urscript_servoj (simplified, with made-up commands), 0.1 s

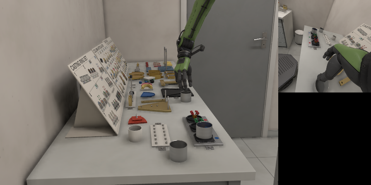R joints -65 63 69 44 53, 86 -501 90, -2 21 -98, 95 31 4, 63, tips 15 8 125, 24 85 125, 6 85 125, -10 40 66. Torso joints 928. Base. Camera 985 229 406, -61 -74 -28, -76 65 -4
servoj([-1.1329, 1.0944, 1.2042, 0.7703, 0.9285])
rq_move(89)
set_thumb([0.015, 0.008, 0.125])
set_index([0.024, 0.085, 0.125])
set_middle([0.006, 0.085, 0.125])
set_ring([-0.010, 0.040, 0.066])
set_torso([0.928])
set_base([0.000, 0.000, 0.0000])

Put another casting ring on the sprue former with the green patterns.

servoj([-1.1370, 1.0843, 1.0958, 0.8364, 0.9208])
set_middle([0.006, 0.086, 0.125])
set_ring([-0.010, 0.040, 0.065])
set_base([0.000, 0.000, -0.0003])
